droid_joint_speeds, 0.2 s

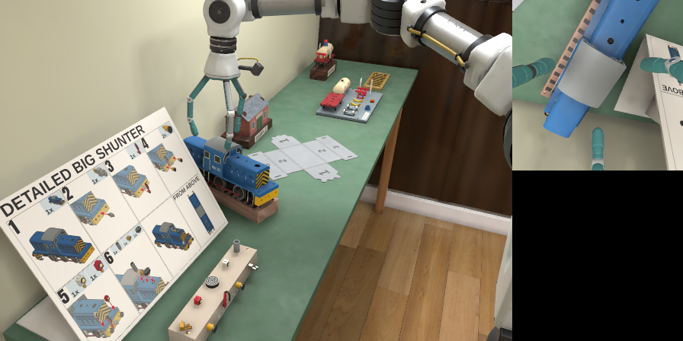R joints 113 39 -119 59 -65 82 117, 688 -281 183, 3 9 -100, 22 97 9, 107, tips 0 -60 200, 52 30 200, -52 30 200. Torso joints 316. Base. Camera 161 569 676, 39 -77 -51, -89 -45 1

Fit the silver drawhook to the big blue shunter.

[-0.13, 0.02, -0.01, 0.05, -0.04, -0.15, 0.02, 0.38, 0.000, 0.000, 0.000, 0.000, 0.000, 0.000, 0.000, 0.000, 0.000, 0.000, 0.000, 0.000, 0.00]
